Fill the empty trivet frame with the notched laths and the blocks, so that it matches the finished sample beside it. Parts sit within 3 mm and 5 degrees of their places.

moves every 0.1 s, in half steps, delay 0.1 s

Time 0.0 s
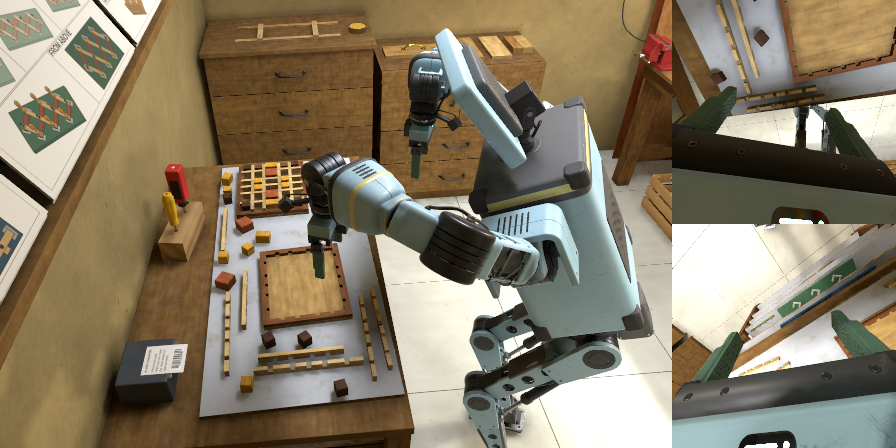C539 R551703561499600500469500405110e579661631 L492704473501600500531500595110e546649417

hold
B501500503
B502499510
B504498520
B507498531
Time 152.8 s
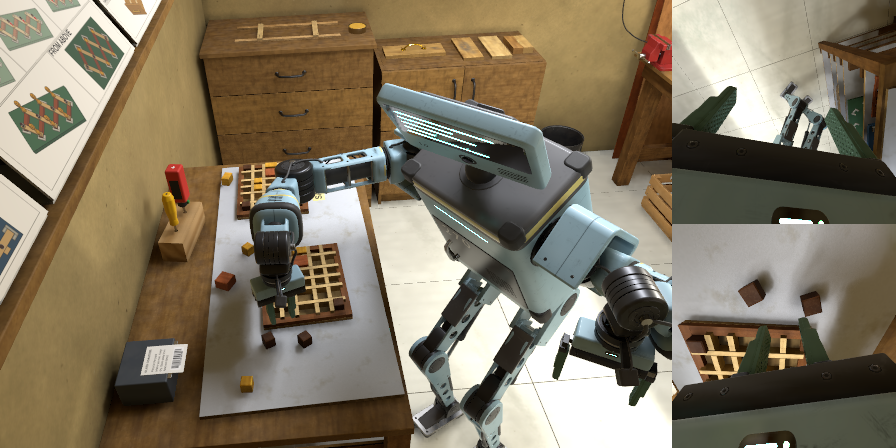C539 R460744465500600500409500458036e470701542 L604705388500600500411500545110e672685394

R464522481500492502500
R485516492
hold
hold
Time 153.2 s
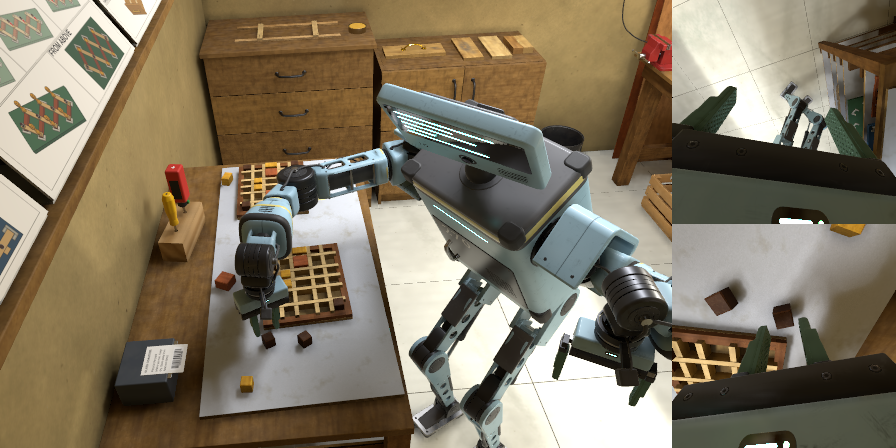C539 R454748462500600500412500453036e472701535 L604705388500600501411500545110e672685394

R500500500
R500502500
R500508500
R500518500
R500528500
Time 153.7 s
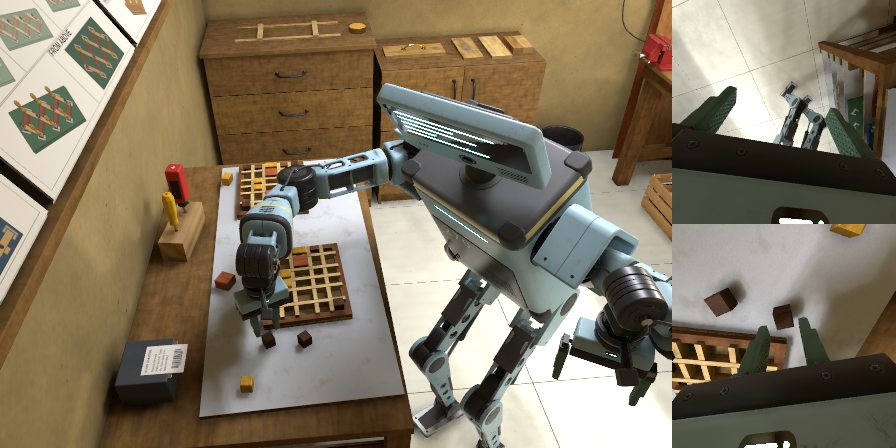C539 R454748461499600500412499453036e472702535 L604705388500600501411500545110e672685394

R500534500
R500526500
R500512500
R500504500
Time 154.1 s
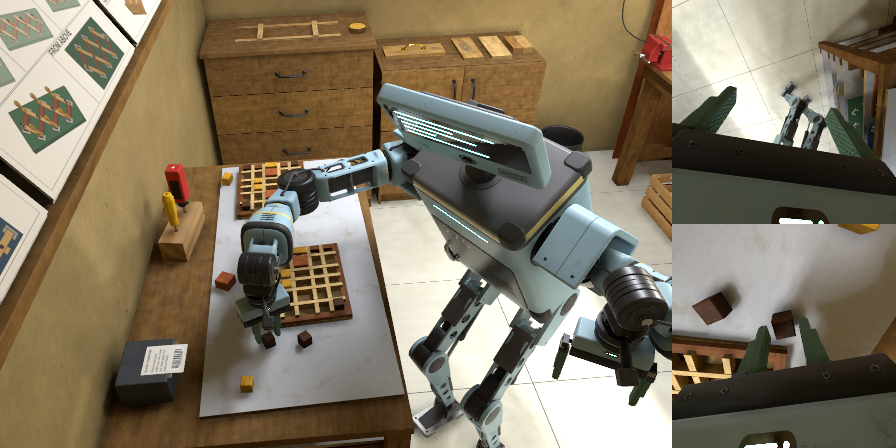C539 R454754462499600500412499453036e472705536 L604705388500600501411500545110e672686394

hold
hold
R500500500500500500481
hold
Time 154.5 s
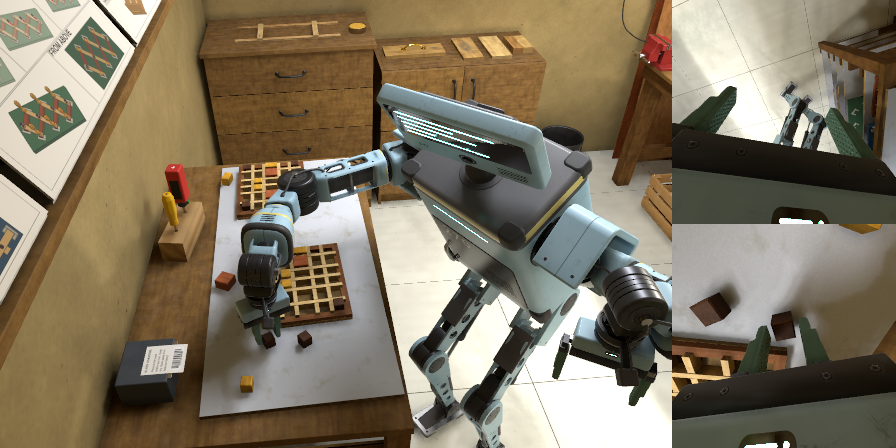C539 R454755462499600500412499453036e472705536 L604705388500600501411500545110e672686394

hold
hold
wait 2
R500484498500500500490
R502464500
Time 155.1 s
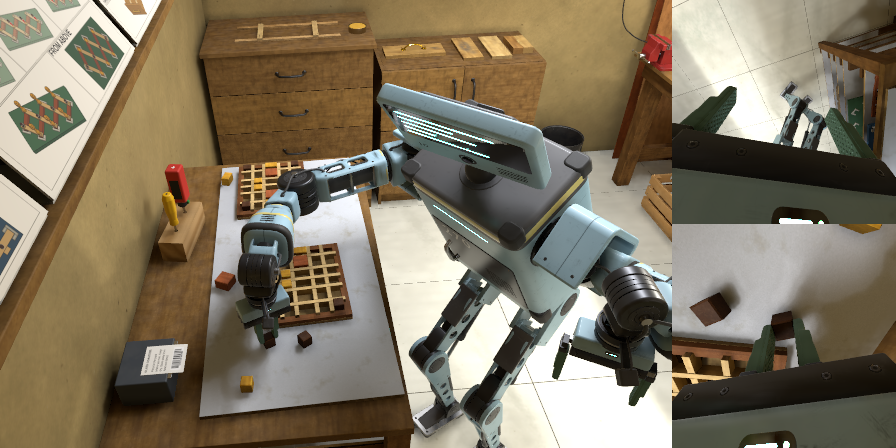C539 R454755462499600500412499453024e472705536 L604705388500600501411500545110e672686394

R503438508500504500500
R503426523500510500500
R504444543500522500500
R507476562500534500500
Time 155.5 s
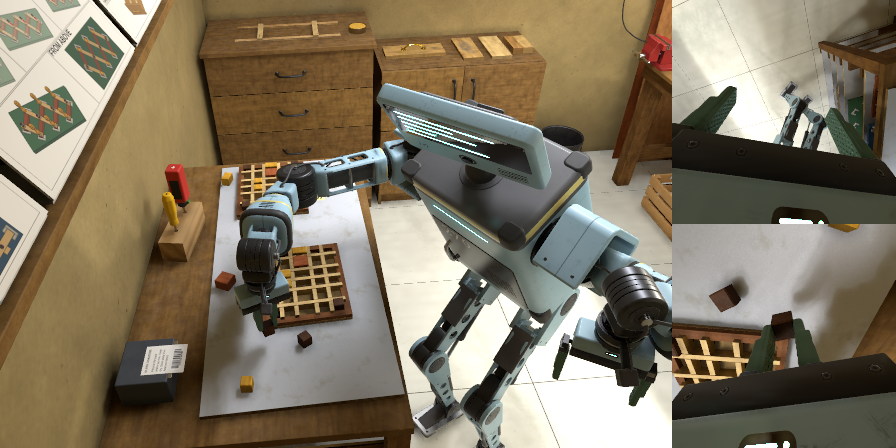C539 R454743464499600499410499456024e471700538 L604705388500600501411500545110e672685394

R508500568500536498500e485498573
R509510564500534498500e489502563
R505520545502524498500
R502526525502512498500
